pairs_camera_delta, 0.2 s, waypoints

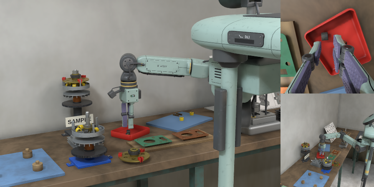R -44 119 1874, 1 98 20, -38 -18 91, 22. Base. Camera 1377, -3 -98 -21

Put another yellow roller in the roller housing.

position x=+24 y=-73 z=+50 rotation rx=+0.8 ry=+38.8 rz=+17.5 grip=+6 | base forward=-1 left=+0 turn_left=+0.0
